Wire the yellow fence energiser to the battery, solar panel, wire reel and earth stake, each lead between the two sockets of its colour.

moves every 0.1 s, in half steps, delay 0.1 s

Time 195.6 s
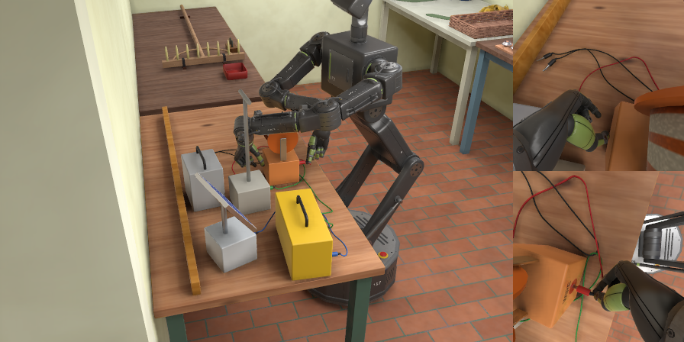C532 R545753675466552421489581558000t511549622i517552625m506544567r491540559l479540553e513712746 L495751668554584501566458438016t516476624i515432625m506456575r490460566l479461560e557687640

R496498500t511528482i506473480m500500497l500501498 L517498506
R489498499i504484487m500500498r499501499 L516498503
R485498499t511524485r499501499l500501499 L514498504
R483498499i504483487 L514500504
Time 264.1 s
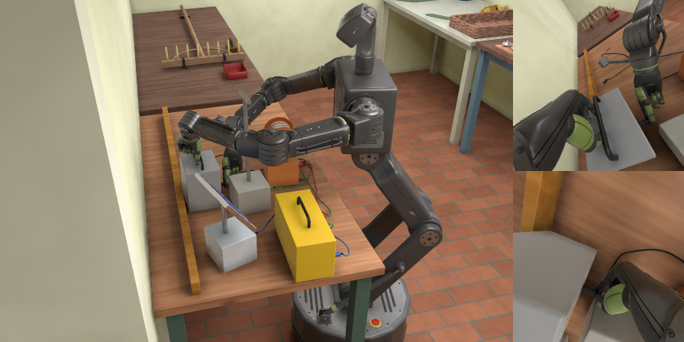C532 R464753641491538408490592539000t509543622i516556626m506545562r490543556l478542551e516703736 L443722634507600503534501406015t510474623i515431625m507457574r490459566l479461559e508677568

Rt512537478 L519520507t520504501
Lt521504501
Lt522505501
hold
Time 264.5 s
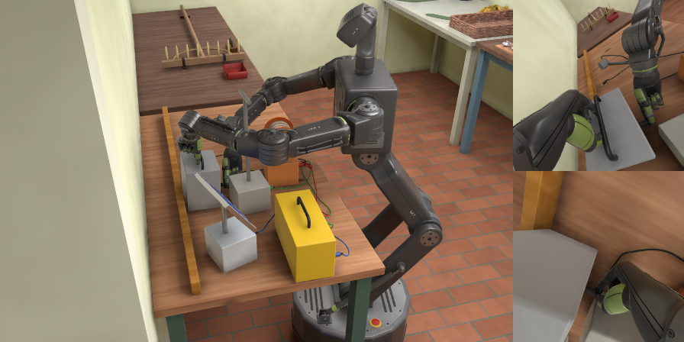C532 R464753641491538408490592539000t509543622i516556626m506545562r490543556l478542551e516704736 L443722635507600503533501406015t511474624i516431626m507457574r490459566l479461559e508676568

Lt522505501i500503499
Lt523505501
Lt523506501
hold
R479492503t512536478i510457472 L514522502t523508501i499500501
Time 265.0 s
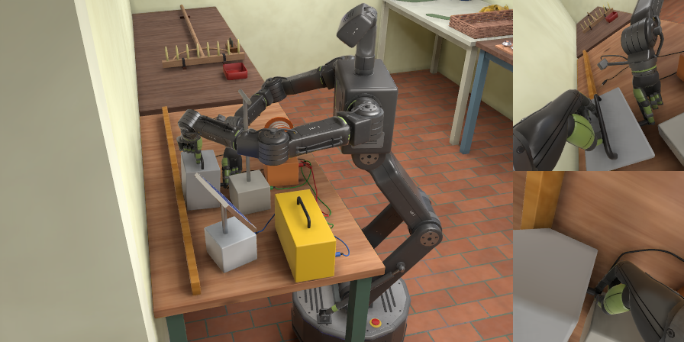C532 R464753641490538408490592539000t509543622i516556626m506545562r490543556l478542551e516704736 L443722635506600503533500406012t512472624i516433625m507457574r490459566l479461559e508676568

R490492502t509527487i507465481m500500502r500499502l500499501 L503520499t523509501i499498501
R497494501t507505498i502487494m500498507r500498506l501498505 L491516496
R500496500t506483502i499512499m500499508r500499506l500499506 L493510497t521510500
Rt506481502i499514499r500499504l500499504 L503498499i500497500
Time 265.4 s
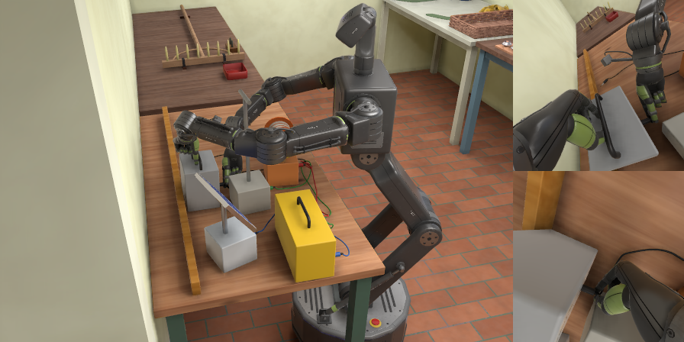C532 R464753641489538408490592539000t511538623i516556625m506543568r490541561l479540555e516704737 L439723634508600503533500405015t518475625i515433626m507457574r490459566l479461559e507677571

R499496502t506482501i499517499m500500502r500500502 L510488502t517508500e500490500
R507494503t501492501i499508500m500500502r500500502l500500502 L510482502i500498500
R507490514499502502500t500499500i500501500m500500502r500500502 Lt510503499i499500500
R504486524499504502500t499502500m500500502r500500502 Lt507500499i500501500
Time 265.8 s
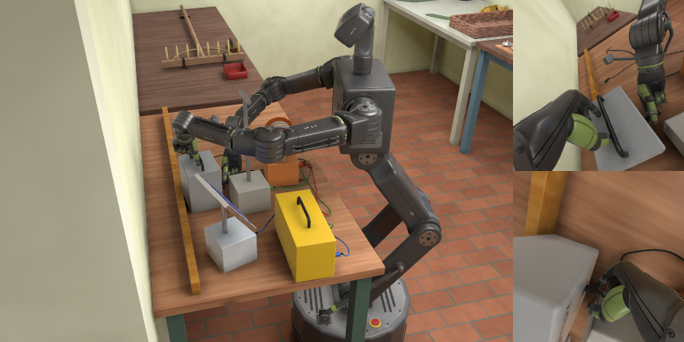C532 R464752642488538408489591539020t516522625i515571625m506544572r490541564l478540558e516703738 L439722633508600503533500406023t527482625i515430625m507457574r490459566l479461559e507675571

R506484525499512506500m500500502l501500501 L508492506t505499499i500501500
R508486520498520510500m500500502r500499501 Lt503498499
R509490513498520508500r500499501 Lt501496500
R508494511497514505500r500499501l500499501 Lt500495500
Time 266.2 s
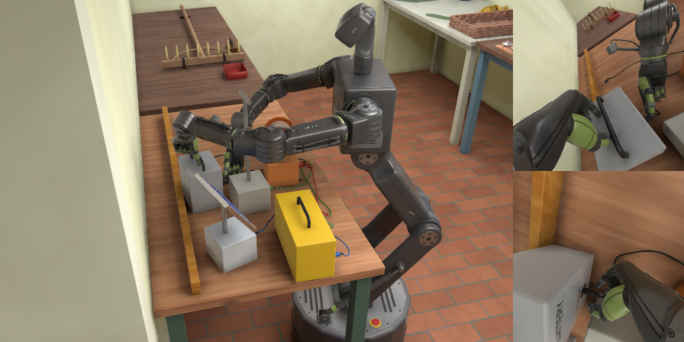C532 R464750646477536410488591539017t515524624i515570625m506543574r490541565l479540559e518703742 L439722633508600503533500406022t526481625i515431626m507457574r490459566l479461559e507675571

R506496507498508504500 Lt500495500
Rr500500501 L505494504t498494499
R503498499 Lt497495499
Lt495495499
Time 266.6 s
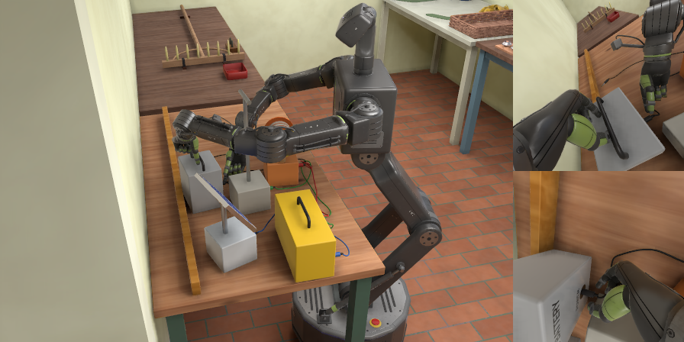C532 R464749647471535411488591539017t515524624i515570625m506544574r490540566l478539560e520703744 L440721633508600503533500406018t522477625i515431626m507457574r490459566l479461559e507675571

Lt495496499
R502498501 Lt495499500
R500484504502500501500 L499488497t497501500
R498464510505498503500 L492472494500498500500
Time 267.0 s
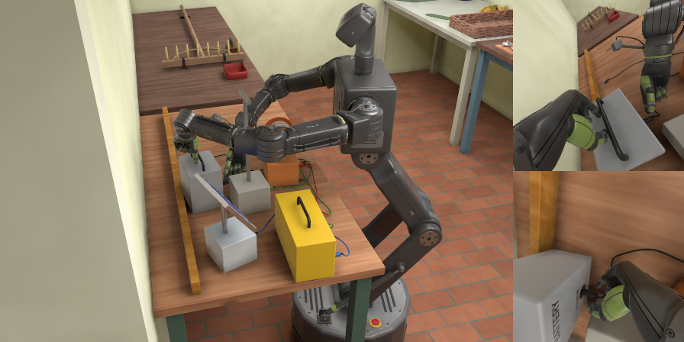C532 R464749647471535411489591539017t515524624i515570625m506544574r490540566l478539560e520703744 L440721634508600503533500406015t516474624i515431626m507457574r490459566l479461559e507675571

R488454530514494504500 L499454479501490498500
R474458554523490507500t500501500 L516444461501480498500
R467466564529488509500t500503500i500498500 L531440444501470498500
R470472559531486510500t501509498i501492498m500500498r500500498l501500498 L539444437502466496500e543466423
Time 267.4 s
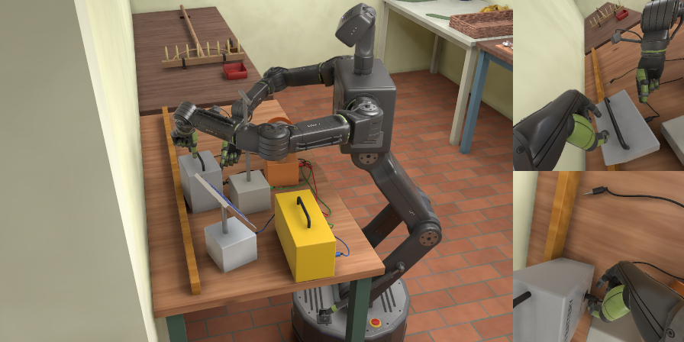C532 R460741656474545414483585550017t515524624i515570625m506544574r490540566l478539560e518696747 L441711628509600504543500410016t515475624i515431626m507457574r490459566l479461559e509671567

R472480555531486510500t500504499i500497499m499500500r500500499l501500500 L542446436502466496500
R469488556531488510500t499498500i499501500m500500501r500500501 L543446438502466496500
R469494556532488513500t499495501r500500501l500500501 L542444440502466496500
R472500555532488513500i499502501 L542446440502466496500
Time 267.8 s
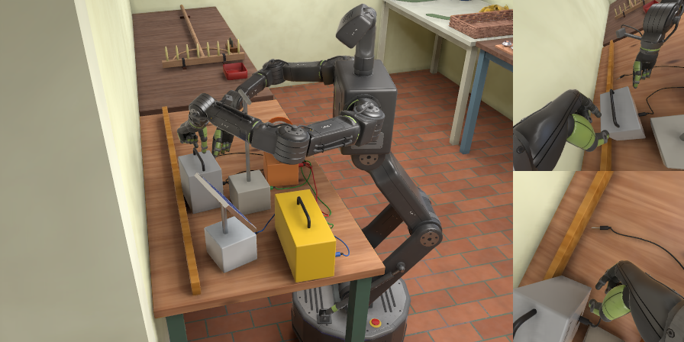C532 R453738668478562424470570565012t515528624i515567624m506543574r490540566l479539559e517689748 L449699614509599508565500424016t515475624i515431626m507457574r490459566l479461559e520664550

R472504555530488512500 L543446438502466496500
R472504555529488514500 L543446438504466497500
R473508556528488516500e500484504 L542448440504466497500e555482460
R473510556528488516500 L540450444502466496500
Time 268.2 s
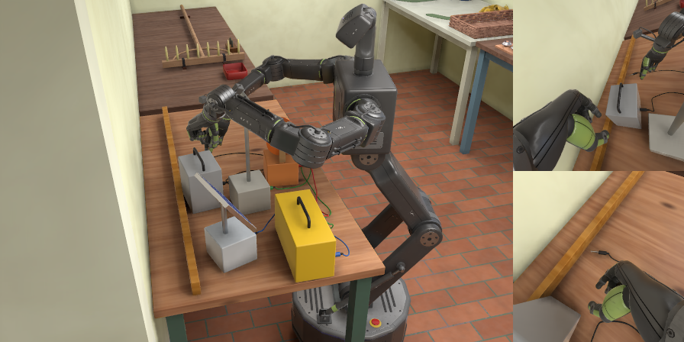C532 R447740680478575438458550576015t515526624i515568625m506543574r490540566l479539560e517685749 L458688600508599513583501444016t515475624i515431626m507457574r490459566l479461559e532661538

R472510555528488516500 L536456453501472498500
R472514555528490516500t500501500i500499500 L525468465501480498500
R471514557527490517500 L516480481501488498500
R473514556527488517500 L507490494
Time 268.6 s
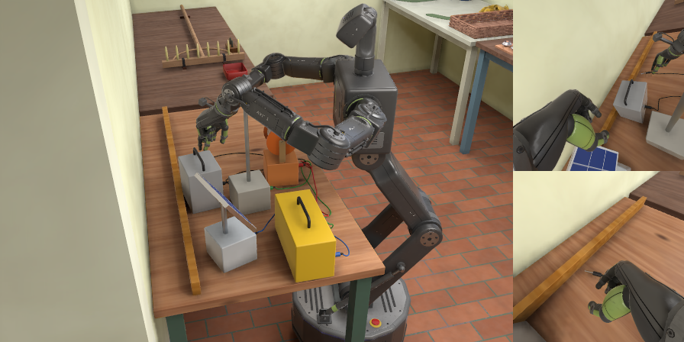C532 R440743693473584453446527580015t515526624i515568625m506543574r490540566l479539560e518683751 L464680591507598516592500461016t515475624i515431626m507457574r490459566l479461559e542658532

R474518554527488517500
R471520552526490519500
R474526536520492514500
R482532514512496508500
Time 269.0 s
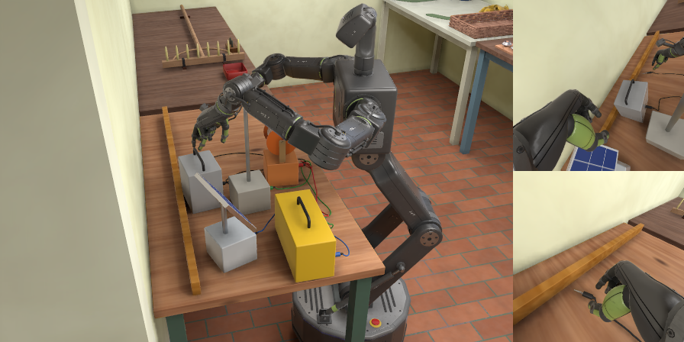C532 R433748705465588468437504578014t515526624i515568625m506543574r490540566l479539560e519684752 L465679590507598516592500462016t515475624i515431626m507457574r490459566l479461559e543658531

R489526499
R496510498
hold
R504498502
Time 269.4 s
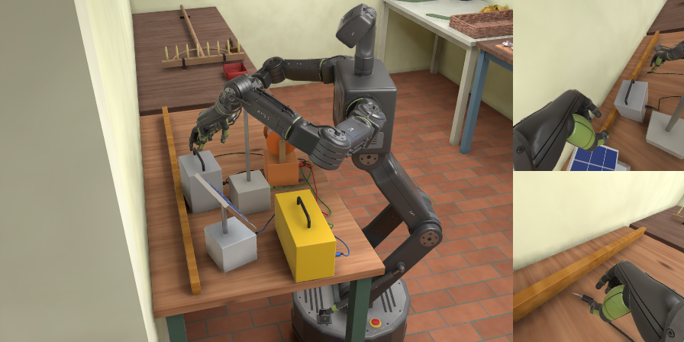C532 R430752705464588470436500577014t515526624i515568625m506543574r490540566l479539560e518687750 L465679590507598516592500461016t515475624i515431626m507457574r490459566l479461559e543658531

hold
hold
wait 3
R501514498500502500500i500499500
R498530495500506500500t500505499i501494499m500500499r500500499l500500499
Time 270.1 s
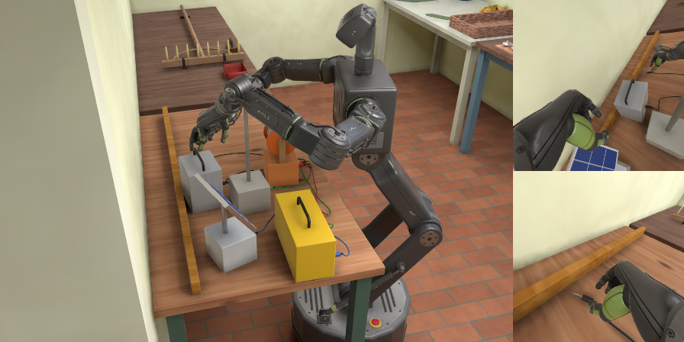C532 R430753705464588470437500578014t515526624i515568625m506543574r490540566l479539560e518687750 L465679590507598516592500461016t515475624i515431626m507457574r490459566l479461559e543658531

R495536491500506500500t500501500i500499500m499500500r499500500l501500500 L501498503
R494534493499504502500t501508498i501493498m500500499r500500499l500500499
R494530495t500498500i500501500m500500501r500500501l500500501
R495522496500502500500t500504499i500495499m500500499r500500499l500500499
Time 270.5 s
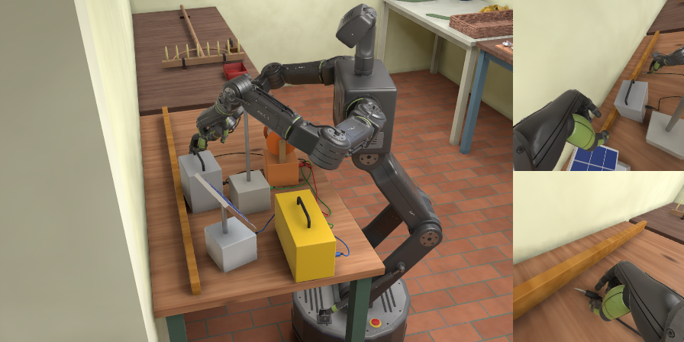C532 R429761704463588472440500580007t515531623i516563624m506543574r490540565l479539559e516692745 L464680590507598516592500461016t515475624i515431626m507457574r490459566l479461559e543658531

R499510497t500508498i501491498m500500497r500500497l501500498
Rt501512497i502488496
R501506503t500509498i501492498m500500497r500500497l501501497
Rt499501500i499501500m500500497r500500497
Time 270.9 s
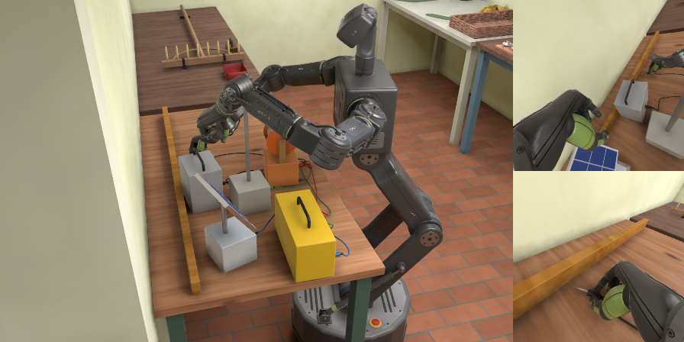C532 R428762703462588472440500580001t516534623i516558623m506543571r490540563l479539557e516693743 L465679590507598516592500461016t515475624i515431626m507457574r490459566l479461559e543658531

Rt499495502i499506502m500500497l500500498
Rt499497501i499503501r500501499l500500499
Rt500504499i501495499
Rt501513496i502487496r500501499l500501499
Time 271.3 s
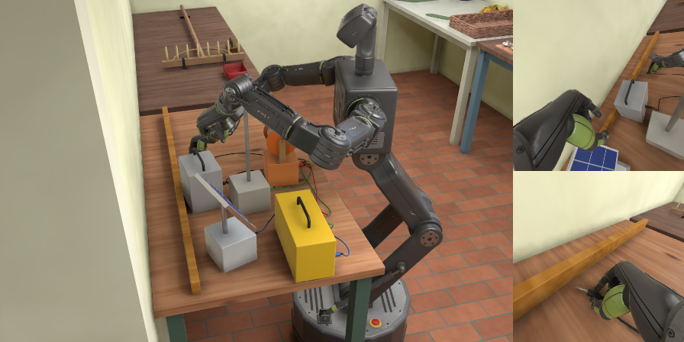C532 R428762703462588472440500580004t516533623i516560624m506543568r490540561l479540555e516693743 L465679590507598516592500461016t515475624i515431626m507457574r490459566l479461559e542658532

Rt501518494i503483493m500501498r500501498l500501498
R504502502m500500497r500501497
R503492504t501518494i503484494m500500497l500501498
R501478503m500500497r500501498l500501498
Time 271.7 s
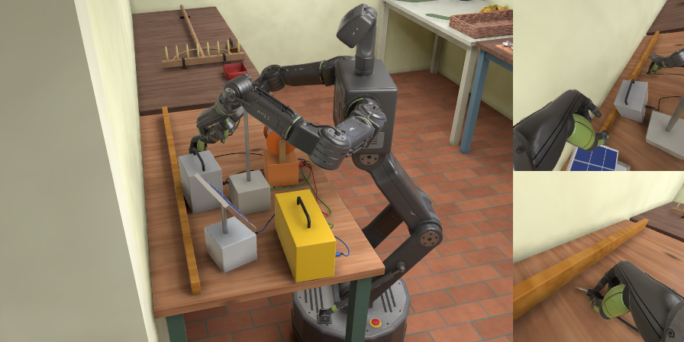C532 R428762703463588472440500580001t517535623i516558624m507544566r490542558l479541553e516693743 L464680590507598516592500461016t515475624i515431626m507457574r490459566l479461559e543658532

R501458503t501515495i502486495m500501498r499501498
R504450502t500507498i500492497m500501498
R504458502t500505499i499494498m500501499
R502470501i500494498r500501499
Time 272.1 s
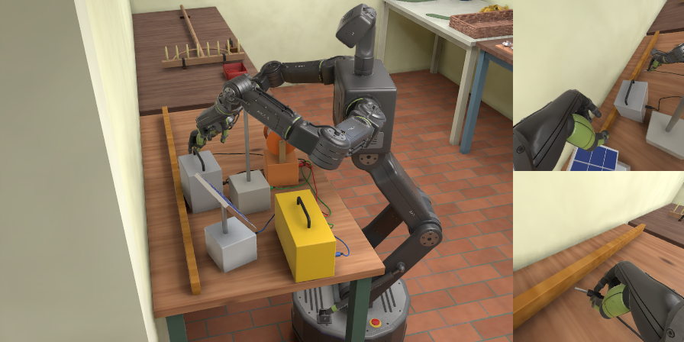C532 R428754703462588472440500580001t516535623i516558624m507545563r490543557l478542551e516690745 L465679590507598516592500461016t515475624i515431626m507457574r490459566l479461559e543658531

R502484501t501508498i501493498
hold
hold
hold
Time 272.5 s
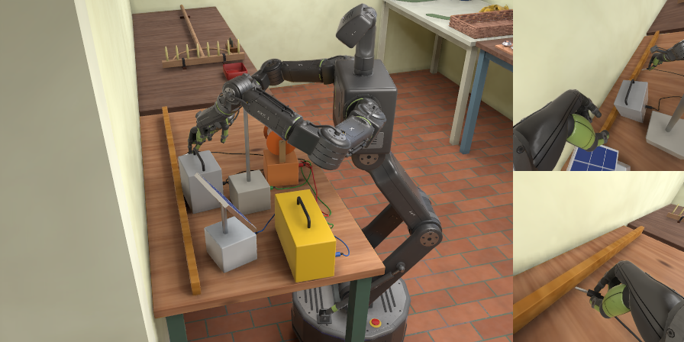C532 R428752703463588472440500580002t516535624i516559625m507545563r490543556l478542551e516688746 L464679590507598516592500461016t515475624i515431626m507457574r490459566l479461559e543658531

R519492502498494499500
R538486500495488497500
R560482500492482494500
R576478498491478491500
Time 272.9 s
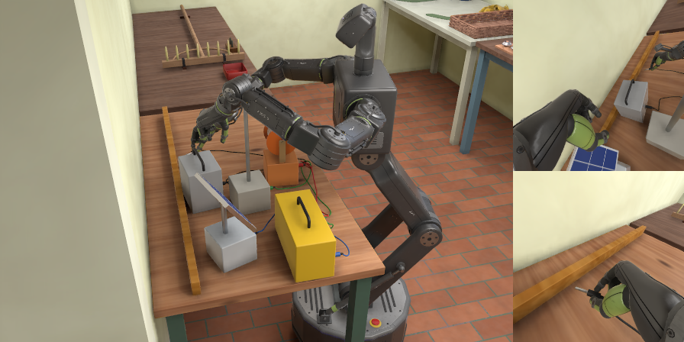C532 R433750703466588468435503576002t516535624i516559625m507545563r490543556l478542551e518687750 L464680590507598516592500461016t515475624i515431626m507457574r490459566l479461559e543658531

R585474498489474490500t501509497i501491497e544470561
R588472497488472488500t502511496i502488496e548470558
R590472496491470487500t502514495i502486495
R590472496491470487500t502516494i503484494
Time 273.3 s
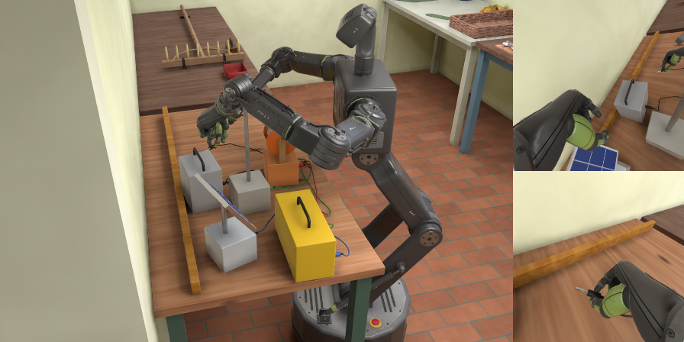C532 R452745702480588456423513562001t516535623i516558624m507545563r490543556l478542551e527681763 L465679590507598516592500461016t515475624i515431626m507457574r490459566l479461559e543658531

R586474496491472487500t502518493i503483493
R577476497493474488500t502520492i503481492
R559480497494480490500i503481492
R541486497496486494500
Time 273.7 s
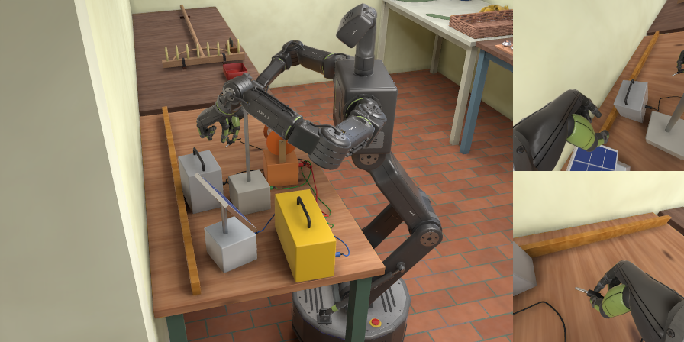C532 R470740701497586449414523545001t516536623i516558624m507545563r490543556l478542551e539678773 L465679591507598516592500461016t515475624i515431626m507457574r490459566l479461559e543658531

R521492497497492496500t502516494i503484494
Rt502509497i502490497
R502498501t501507498i501493498
hold
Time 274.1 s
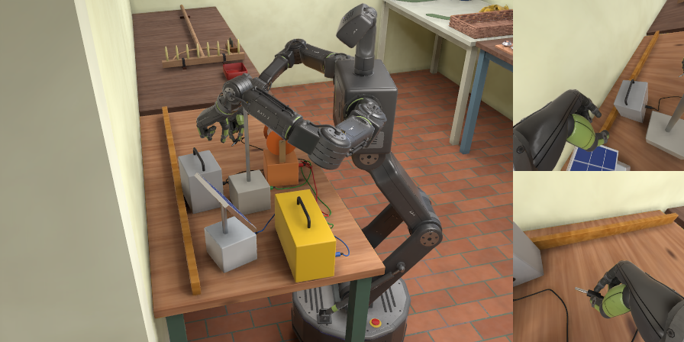C532 R474739700501585448412526540001t516536623i516558625m507545563r490543556l478542551e542677775 L464679591507598516592500461016t515475624i515431626m507457574r490459566l479461559e543658532

Rt501507498
Rt501508498i501491497 B494499500
B482497501
B469494501
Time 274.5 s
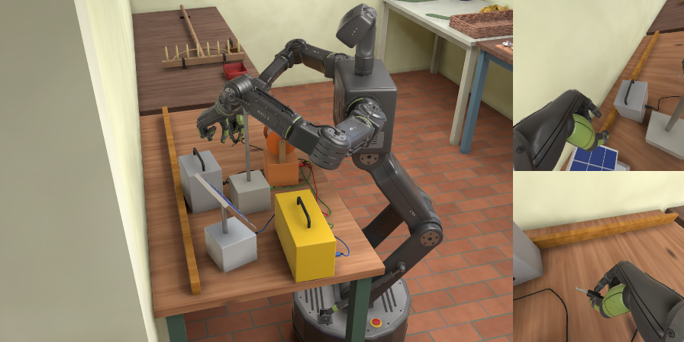C532 R475739700502585448412526540001t516535624i516558625m507545563r490543556l478542551e543677775 L465680591507598516592499461016t515475624i515431626m507457574r490459566l479461559e543658532

B459492502
B450491502
B443490502
B439489502
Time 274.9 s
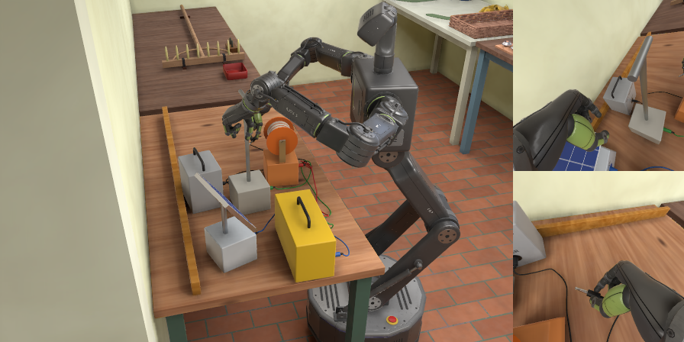C532 R495738703501585448412526540001t516535624i516558625m507545563r490543556l478542551e560677778 L486679593507598516592500462016t515475624i515431626m507457574r490459566l479461559e562658533

B438489503
B439489503
B443490502
B450491502
